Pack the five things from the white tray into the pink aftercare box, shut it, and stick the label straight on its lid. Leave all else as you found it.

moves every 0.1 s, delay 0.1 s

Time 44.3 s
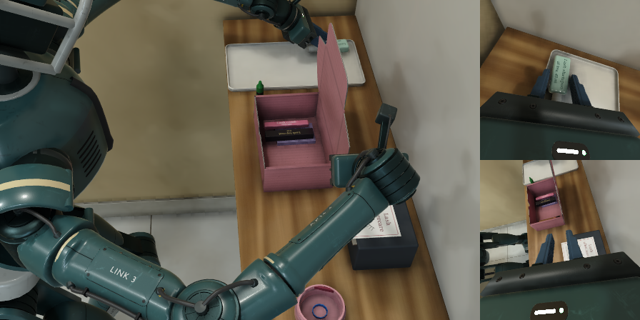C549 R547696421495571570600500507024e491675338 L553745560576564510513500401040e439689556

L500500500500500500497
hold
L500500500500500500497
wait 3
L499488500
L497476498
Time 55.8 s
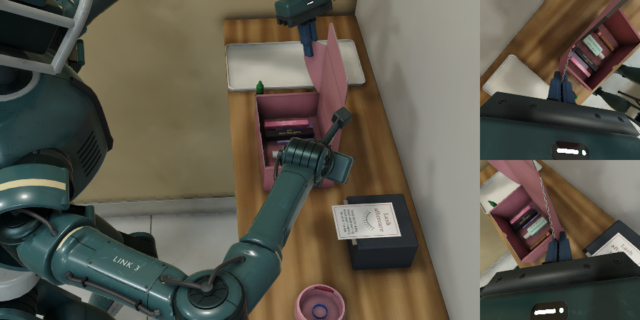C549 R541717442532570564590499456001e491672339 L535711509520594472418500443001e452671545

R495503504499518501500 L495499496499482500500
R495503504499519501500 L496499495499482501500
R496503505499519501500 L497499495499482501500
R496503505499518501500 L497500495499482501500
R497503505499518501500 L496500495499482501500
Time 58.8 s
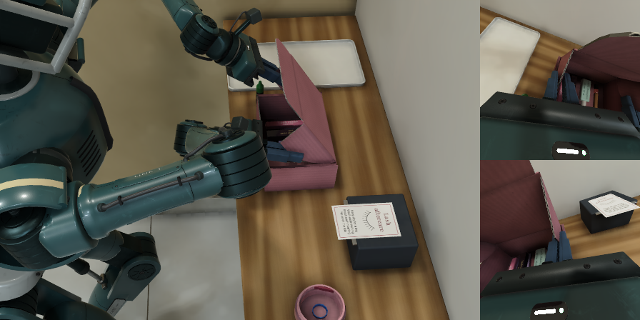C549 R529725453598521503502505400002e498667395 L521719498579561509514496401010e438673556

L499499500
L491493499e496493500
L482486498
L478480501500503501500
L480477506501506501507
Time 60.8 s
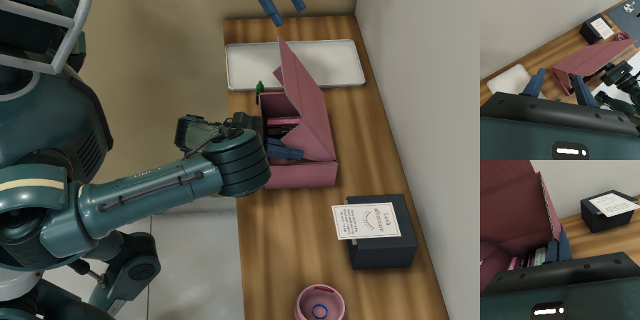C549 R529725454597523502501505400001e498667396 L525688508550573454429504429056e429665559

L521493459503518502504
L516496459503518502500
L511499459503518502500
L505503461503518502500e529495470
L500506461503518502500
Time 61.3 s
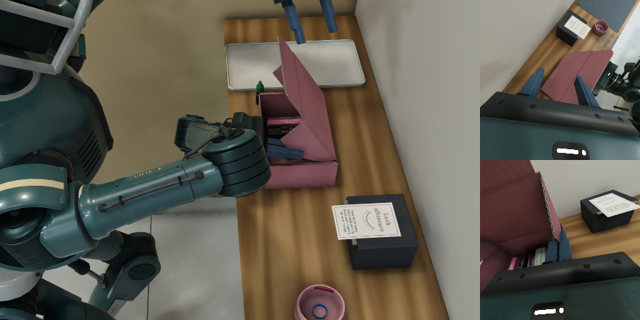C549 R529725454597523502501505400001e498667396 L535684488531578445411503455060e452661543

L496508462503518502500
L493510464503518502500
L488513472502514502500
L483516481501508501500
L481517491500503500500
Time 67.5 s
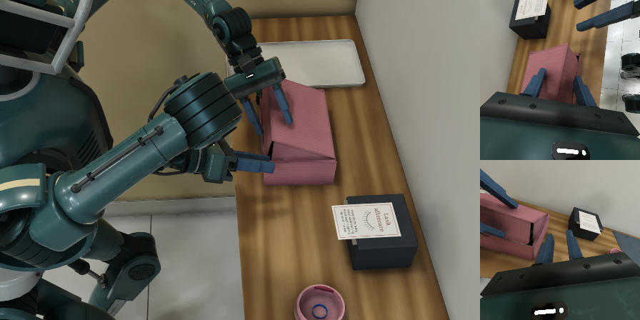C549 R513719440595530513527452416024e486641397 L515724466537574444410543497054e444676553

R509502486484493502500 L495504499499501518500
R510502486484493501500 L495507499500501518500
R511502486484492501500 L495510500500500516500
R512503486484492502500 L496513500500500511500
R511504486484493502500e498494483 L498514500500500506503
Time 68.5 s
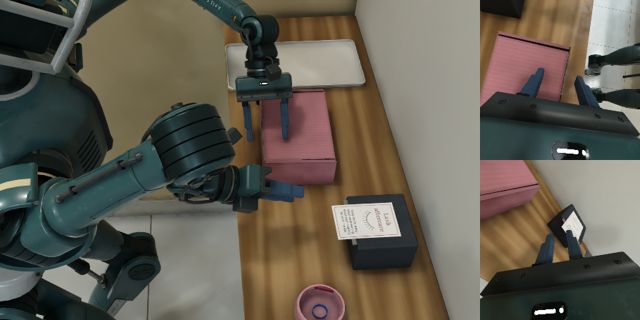C549 R525722425589542517546418466024e486636373 L511732466508582443400507497060e451680548

R515505486484492501500e502513467
R514505486484493502500e500512471
R513505488486493502500e499510476
R508503493491496501500e499506486
R503501497e500503495
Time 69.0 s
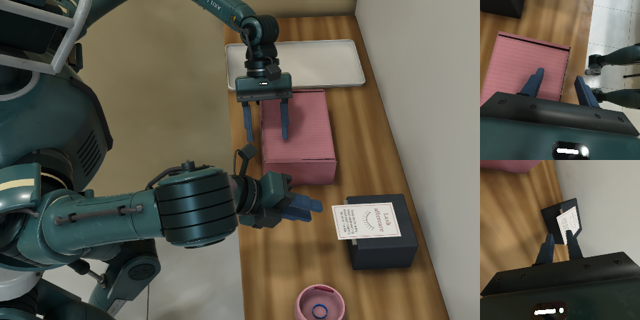C549 R533724418586549516550413498024e487643356 L511732466508582443400508497060e451680548

Re500500499
hold
R502501500
R508507500e505511496
R515514499e510522491 Le501497499
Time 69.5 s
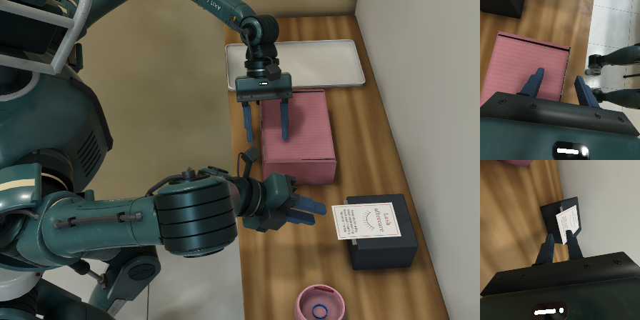C549 R535725416585550515550413504024e487644355 L511732466508582443400508497060e451680548

R518513499e509523488
R518507500e506520488
R517503501e503516487
R515500500500499500495e501513490
R510496500e499508491
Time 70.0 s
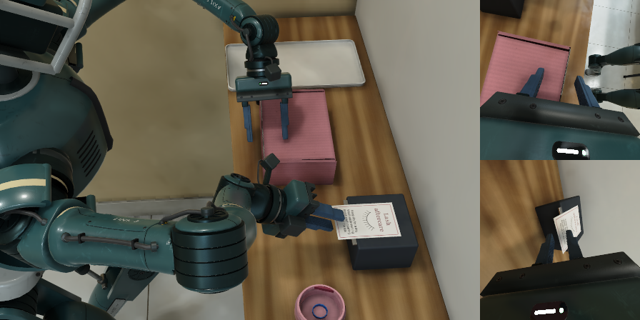C549 R543730416585550515550413504024e491654350 L511732466508582443400508497060e451679548

R505492501501500500495e498504492
R502494500
R501498500500500500500
hold
R500500500500500500495
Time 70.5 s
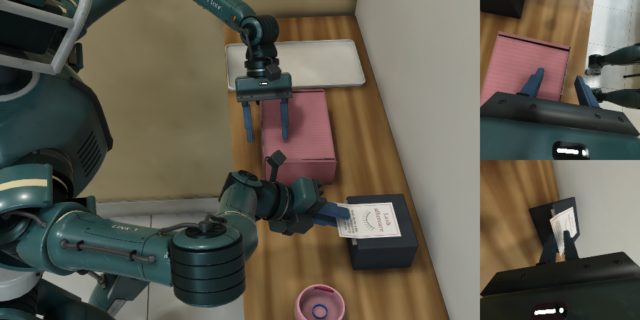C549 R546727417585550516550413504015e490656347 L511732466508582443400508497060e451679548

hold
R501500500500500500497
hold
R500501500500500500497
hold
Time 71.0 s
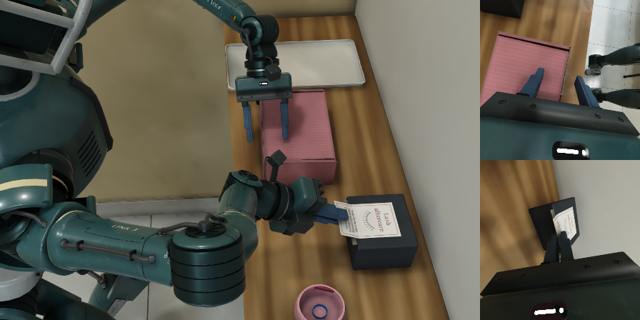C549 R546727417585550516550413504001e490656347 L511732466508582443400508497060e451679548

hold
hold
R499494500e498502495 L502494501500499501497
R499485500e495502488 L505484503499498501486
R499478500e493501486 L512479508496495500500
R499477500e494502487 L519483514494491500483
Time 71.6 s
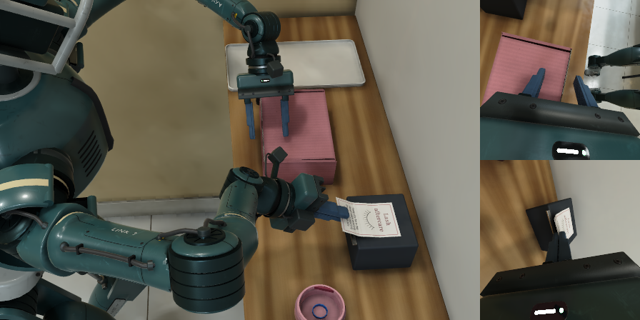C549 R546724417585550516550413504000e489657344 L512729467508581442400507496052e451678548

R500478501e495503488 L524486518493490500500
R500479502e496502492 L525486518493489501485
R497479510e500497503 L524487518493489501500
R493481521e504488516 L524487518492489500485
R488487534499501500500 L524488519492489500500
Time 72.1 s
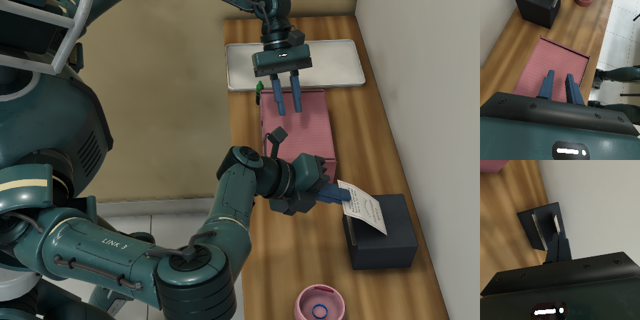C549 R545712418585550516550413504000e487657340 L524721475519574435403504477023e449679549

R485494544 L524488519493489500486
R484498549500501500500 L523487517493490500500
R484498549500501500500 L521489515494491500500
R483499548500501500500e508494553 L513493509496494500500
R483499547500501500500
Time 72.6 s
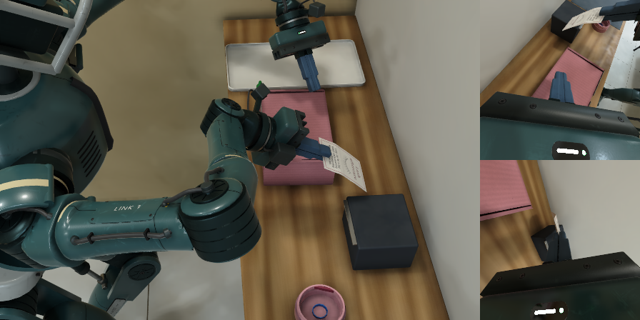C549 R538708441586550514550413503000e494652363 L537714485531565431409500459000e449680550

R484500546500501500500
R485502546500501500500
R485502546
R485502544500501500500
R487501539 L500500500
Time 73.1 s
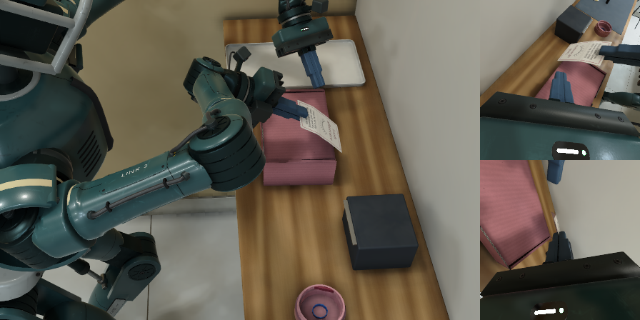C549 R528708466586550512550413502000e494653390 L538714485533564431410499457000e449680550

R489502532
R494501518
L500500500
hold
hold
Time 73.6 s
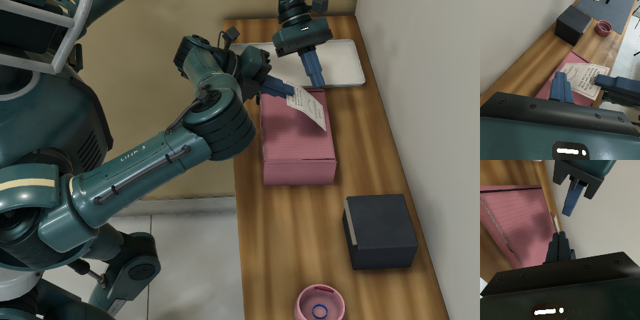C549 R524709480586550511550413502000e492656404 L538714485533564431410500457000e449680550

R500511501
R500521501 L500502499
R496524501 L500510493
R492521500 L499520487
R490519499 L499525483
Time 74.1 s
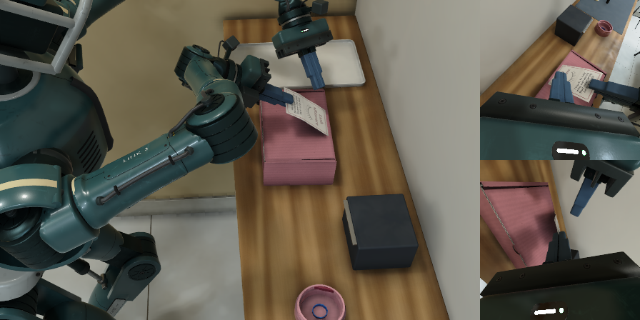C549 R523716480586550512550413502000e492659406 L538715484533564431410500457000e449681549

R491518500 L499525483
R492518500 L499522487
R494516500 L500518493
R496509500 L500514498
L500511500
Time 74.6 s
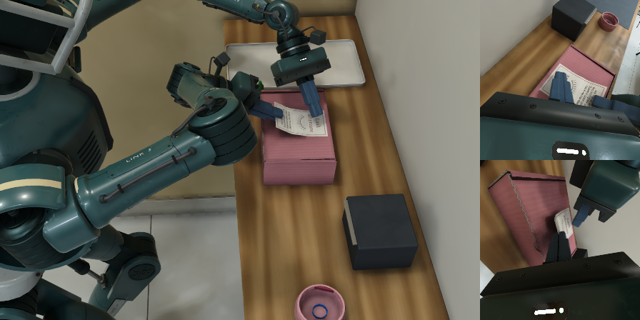C549 R519726480586550512550413502000e493664409 L537727477533564431410500457000e451686548

L500506500
R500500500
hold
hold
L500502500
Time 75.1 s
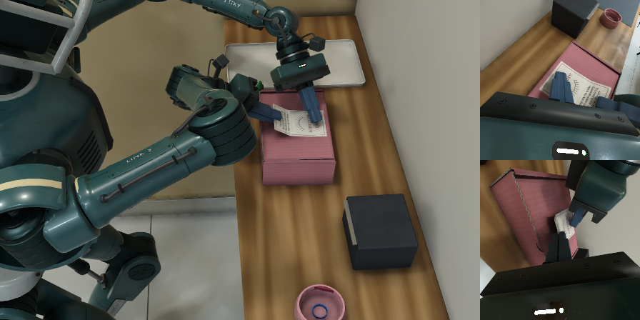C549 R518726480586550512550413502000e493665409 L537730477533564431410500457000e451688547

L500504500
hold
L500504501
hold
hold
R500499500500500500513
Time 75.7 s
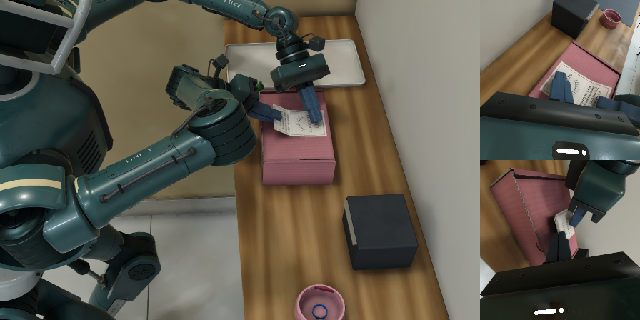C549 R518726480586550512550413502000e493665409 L537730477533564430410500457000e451688548

R500497500
hold
R500499500
R495497499
R489494499
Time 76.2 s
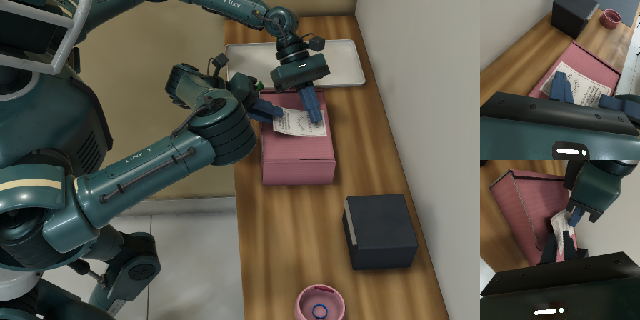C549 R518725480586550512550413502013e493664409 L537730477533564430410500457000e451688548

R486492499
R486492498
R487492498
R488493499
R492496500
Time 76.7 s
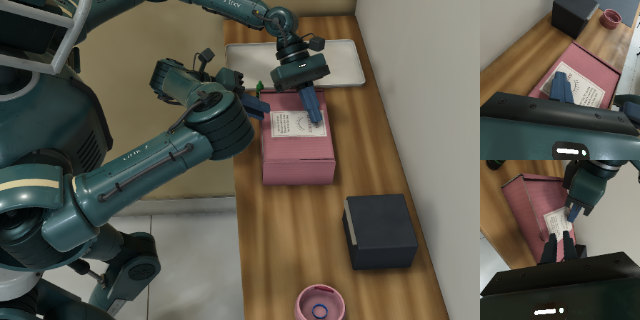C549 R510721479586550512550413501013e491661409 L537730477533564430410500457000e451688548

hold
hold
hold
R501500500
hold
hold
R501500500
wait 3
R501495487500500502513e502490487 L495505500
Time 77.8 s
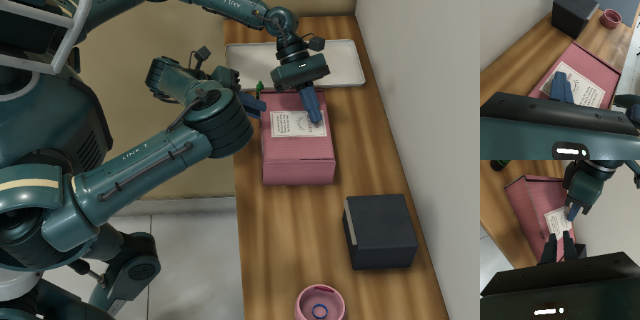C549 R509720478586550512550413501013e491661410 L537730477533564430410500457000e451688548

R500489473500500504529 L490505500e493496506
R499485465500500506500 L486505500
R500485463499500507535 L485505500
R500485462499500507500 L484505500501500501500
R500485462500500506529 L484505500
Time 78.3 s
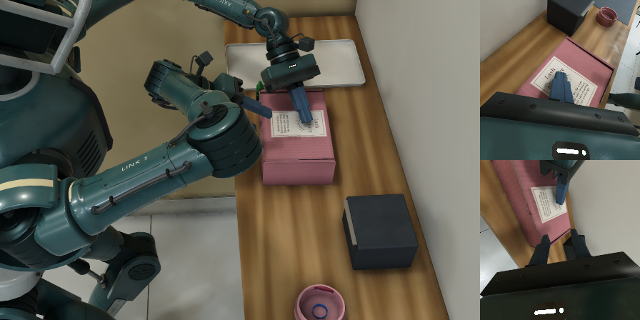C549 R509714465582556512557418502041e494654395 L532730477534563430410500457000e448687550

R500486465500500506500 L484506500
R500488471500500505500 L484506500
R500493483 L484505501
L484505501501500501500
L484505501
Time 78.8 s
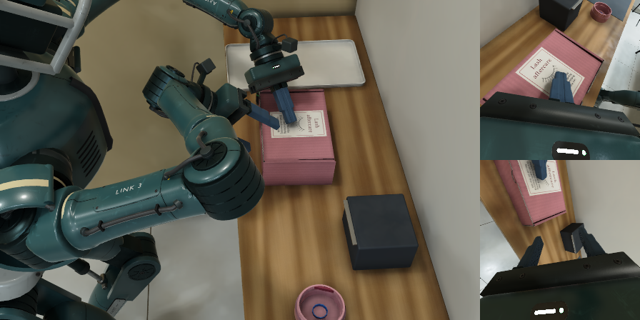C549 R509708448576564512564423502070e494650375 L523731477534564431410500456000e442686555

L484505500
L484506500
L485505500
L490505500
R501500500500500501500 L497505500
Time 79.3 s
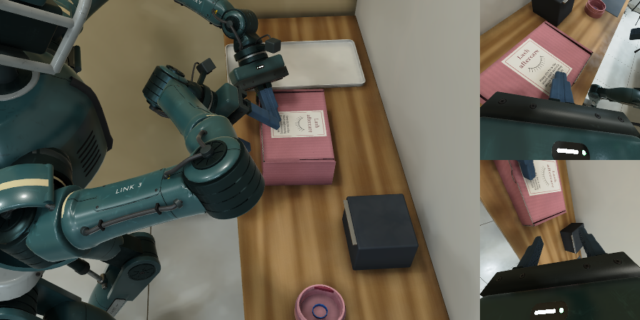C549 R509708448576563512564423502070e494650375 L515731477534564431410500456000e436685558

L506505500
L512505500
L514504500
L514504501
L514504500
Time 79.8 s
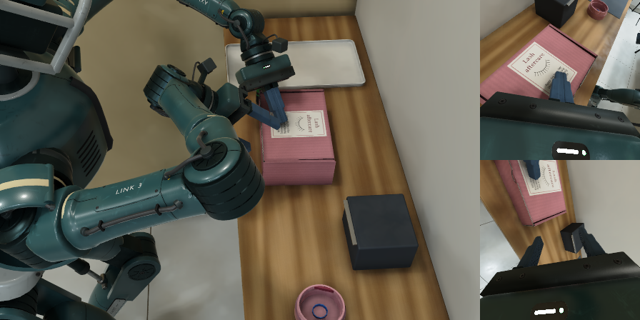C549 R509708448576564512564423502070e494650375 L520731477534564431410500457000e439685557

L515504500
L515504500
L515504501
L515504501e510499493
L515504500
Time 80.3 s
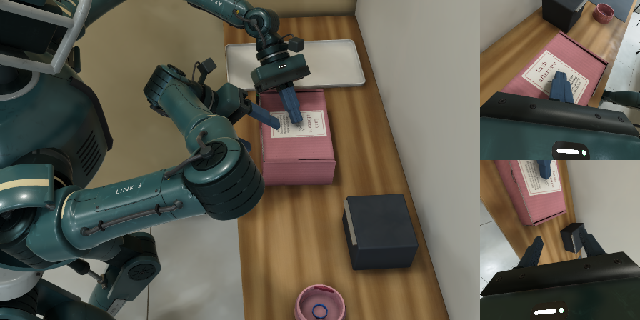C549 R509708448576564512564423502070e494650375 L527730477534564431410500457000e444686553

L515504500
L515504500
L515504501
L514504500
L508504500
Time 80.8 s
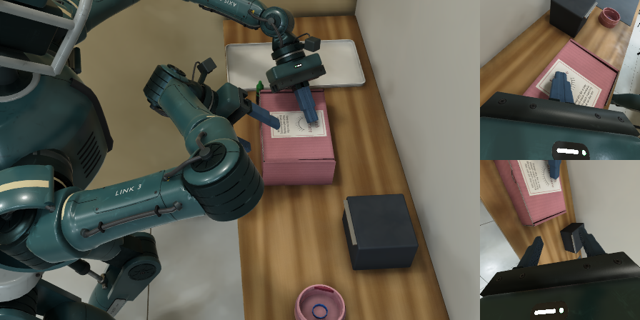C549 R509707448576564512564423502070e494650374 L536730477534564431410500456000e450687549

L503503501
L500494502
L498484504500499500517
L492476513500496500500
L485476524500493500534
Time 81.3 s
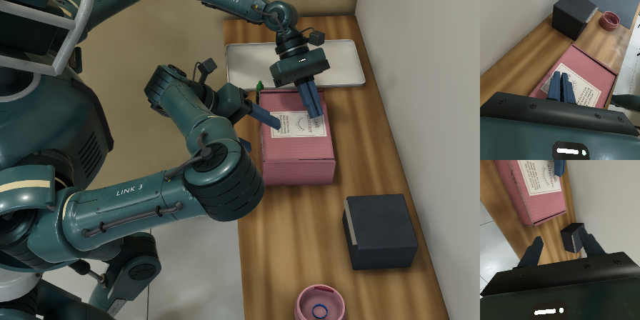C549 R510708448576564512564424502070e494651374 L537726478534564431411500455007e451686548

L481477532500492500500
L479479535500491500535
L479480535500491500500e463487520
L479480535500491500531
L481481532500492500500
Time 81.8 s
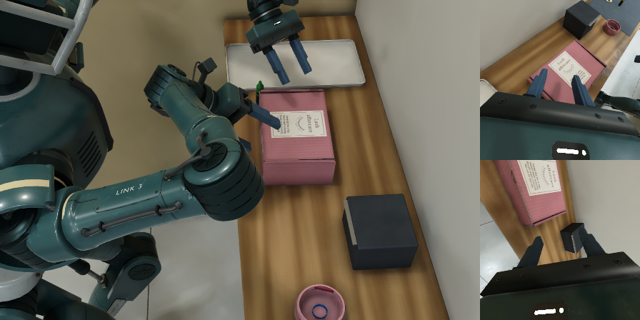C549 R510707448576564512564423502070e494650374 L526714496545564438419500441052e434679559

L484486526500493501500
L491492515
L498497505500499500500
hold
hold
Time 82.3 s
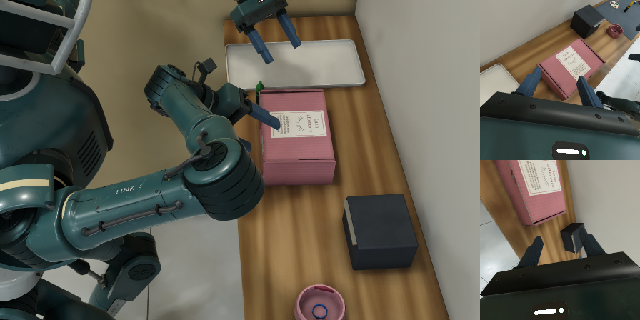C549 R509708448576564512564424502070e494650374 L521709505550564442424500435070e422677563

hold
hold
hold
R499500500
hold
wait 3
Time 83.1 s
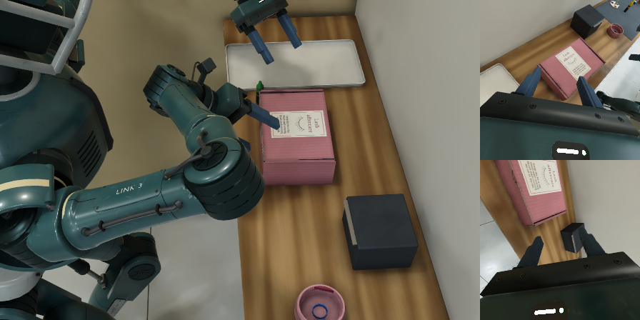C549 R509708448576564512564424502070e494650375 L521709505550564442424500435070e422677563

hold
hold
hold
hold
hold
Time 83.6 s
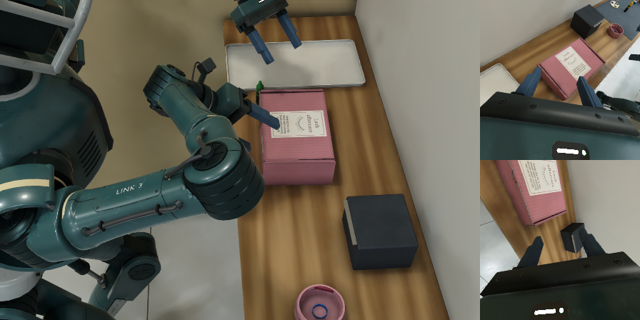C549 R509708448576564512564424502070e494650375 L521709505550564442424500435070e422677563

done
